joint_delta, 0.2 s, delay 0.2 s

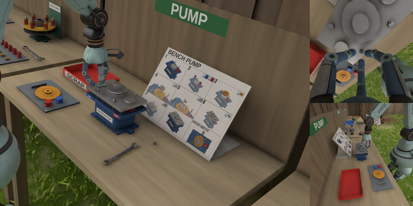R joints 2 9 121 -5 40 168, 398 -31 161, 7 -6 -100, -97 -23 -5, 23, tips 0 -24 146, 15 9 146, -15 9 146. Torso joints 287. Base. Camera -324 -1022 758, 64 60 -48, 73 -68 12

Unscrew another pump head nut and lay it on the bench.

R501521509497471503491t500507499i494497498m506497498
